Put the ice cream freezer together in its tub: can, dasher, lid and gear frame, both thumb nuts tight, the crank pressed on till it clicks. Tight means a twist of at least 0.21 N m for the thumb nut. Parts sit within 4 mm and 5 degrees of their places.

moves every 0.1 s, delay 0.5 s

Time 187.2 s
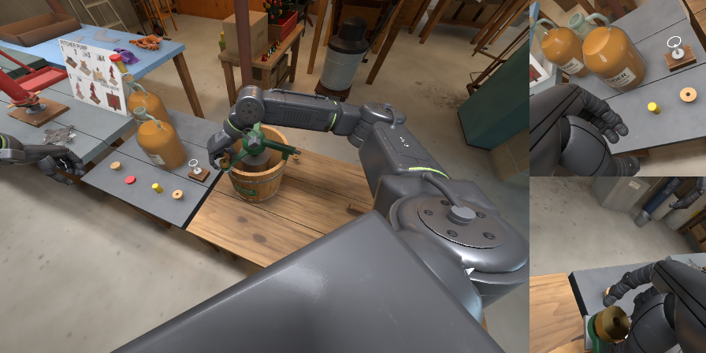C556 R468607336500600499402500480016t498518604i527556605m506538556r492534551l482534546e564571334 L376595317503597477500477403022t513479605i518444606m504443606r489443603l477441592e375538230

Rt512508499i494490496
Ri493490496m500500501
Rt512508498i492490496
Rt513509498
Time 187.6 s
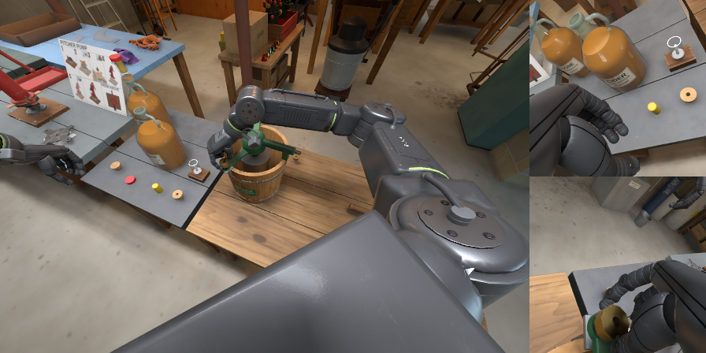C556 R468607336500600499402500480008t498525604i526552605m506538557r492534552l482534547e564571334 L376595317503597477500477403022t513479605i518444606m504443606r489443603l477441592e375539230

Rt513511497i494489495
Rt512512497i496488496
hold
Rt505498500i497501500l500499501
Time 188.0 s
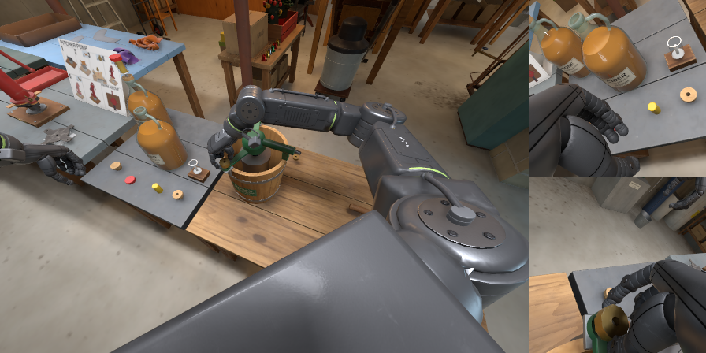C556 R468607336500600499402500480011t502522604i521554606m506538558r492534552l482534547e564571334 L376595317503597477500477403022t513479605i518444606m504443606r489443603l477441592e375538230

Rt503495500i498504500
Rt502495500i499505500
Rt497497500i504503500
Rt491500500i510499500
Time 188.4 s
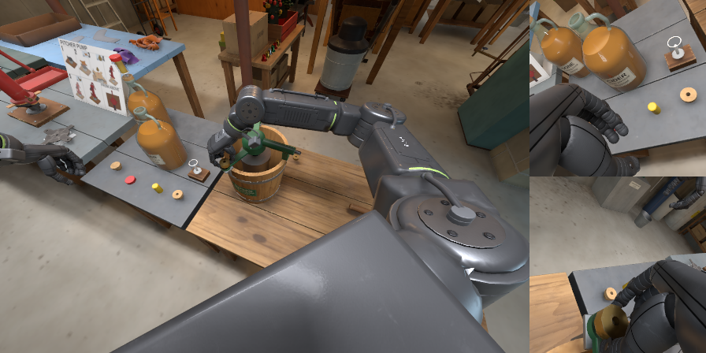C556 R468607336500600499402500480016t509519604i514556605m506538558r492534552l482534547e564571334 L376595317503597477500477403022t513479605i518444606m504443606r489443603l477441592e375538230

Rt486503500i513495499
Rt486506500i512493500
Rt494508500i505492499
Rt503511500i497490499
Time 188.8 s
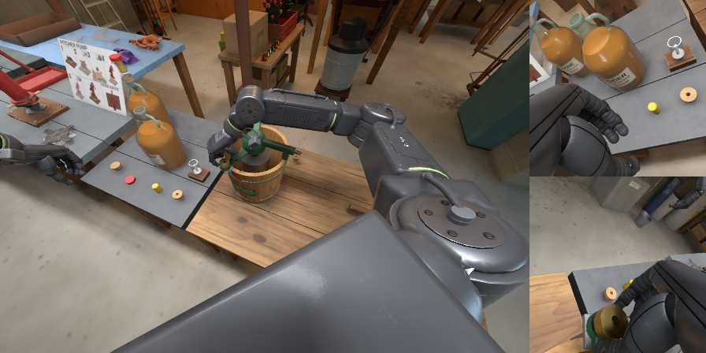C556 R468607336500600499402500480021t510516604i514561606m506538558r492534553l482533548e564571334 L376595317503597477500477403022t513479605i518444606m504443606r489443603l477441592e375538230

Rt509515499i492487496
Rt512512500
hold
Rt511508499i494490496
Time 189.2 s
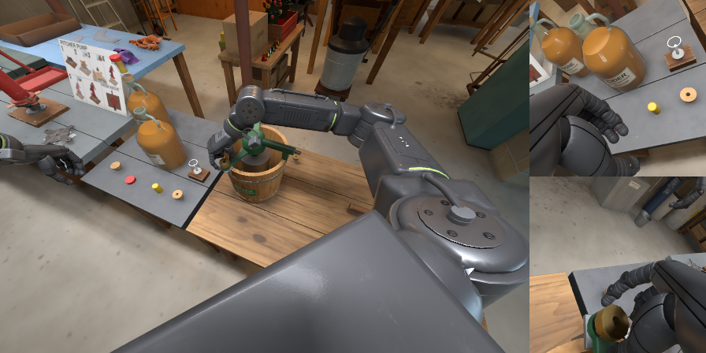C556 R468607337500600499402500480014t496519605i528554605m506538558r492534553l482533548e564571334 L376595317503597477500477403022t513479605i518444606m504443606r489443603l477441592e375538230

Rt512508499i493490496
Rt513508498i493490496
Rt513509498i493489496
Rt513510497i494489496
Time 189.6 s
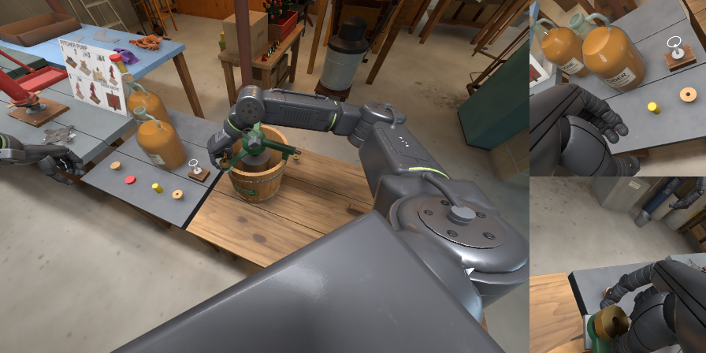C556 R468607337500600499402500480008t499524604i525552605m506538558r492534553l482533548e564571334 L376595317503597477500477403022t513479605i518444606m504443606r489443603l477441592e375538230

Rt513511497i495488496
Ri497488496
Rt506499500i497501500
Rt504497500i498503500
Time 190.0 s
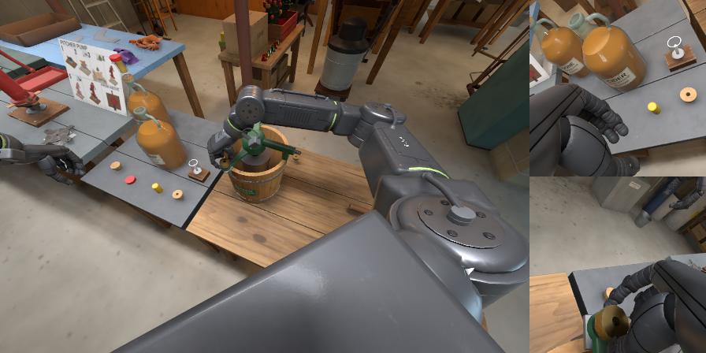C556 R468607336500600499402500480013t502521604i520555606m506538558r492534553l482533548e564571334 L376595317503597477500477403022t513479605i518444606m504443606r489443603l477441592e375538230

Rt503495500i498505500
Rt500496500i502503499
Rt494499500i508501499
Rt488502500i513497500
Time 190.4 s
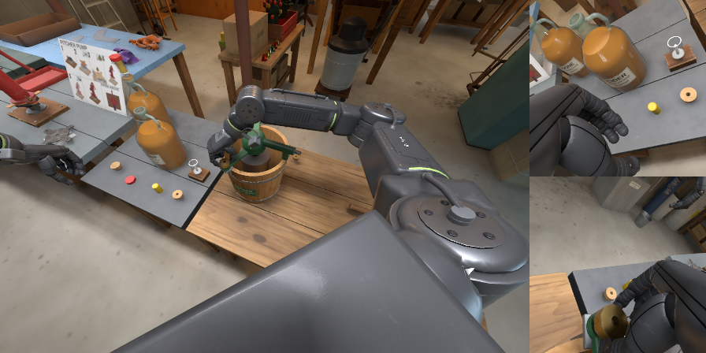C556 R468607337500600499402500480016t508518604i514556605m506538558r492534553l482533548e564571334 L376595317503597477500477403022t513479605i518444606m504443606r489443603l477441592e375538230

Rt486505500i513494500
Rt490507500i508493500
Rt499510500i500491499
Rt507514500i494488498
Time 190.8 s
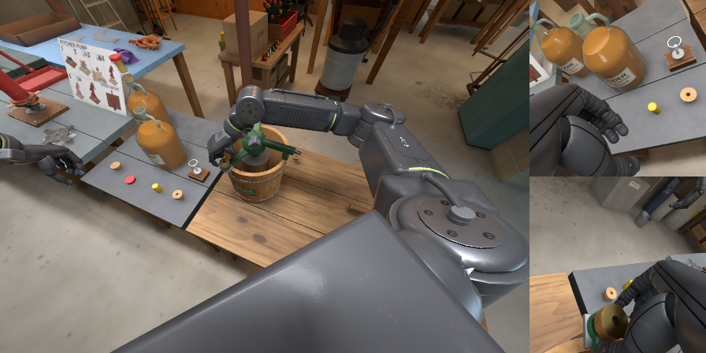C556 R468607336500600499402500480021t509515604i516560605m506538558r492534553l482533548e564571334 L376595317503597477500477403022t513479605i518444606m504443606r489443603l477441592e375538230

Rt510516499i492486496
Rt511509500i493489497
Rt511508499
Rt512508499i494490496
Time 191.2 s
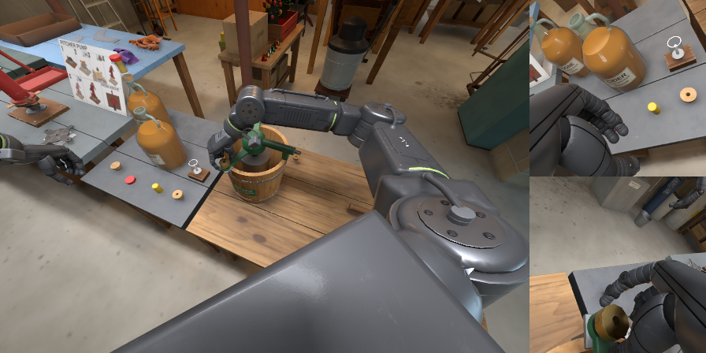C556 R468607336500600499402500480013t497520604i528553605m506538558r492534553l482533548e564571334 L376595317503597477500477403022t513479605i518444606m504443606r489443603l477441592e375538230

Rt512508498i493490495
Rt513509498i493490495
Rt513510498i493489496
Rt513511497i494488496
